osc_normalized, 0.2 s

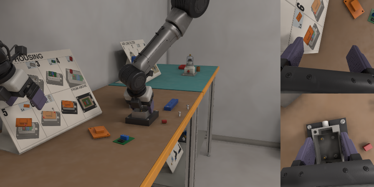R 313 -264 49, 51 -33 -79, -54 -84 1, 56. L 105 116 157, 51 -35 -79, -57 -82 0, 94. Base. Camera -659 -42 347, 95 -21 -24, -21 -98 -1

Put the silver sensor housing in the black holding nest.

[0.001, 0.000, -0.012, 0.000, 0.000, 0.000, -0.44, 0.000, 0.000, 0.000, 0.000, 0.000, 0.000, -1.00, 0.000, 0.000, 0.000]
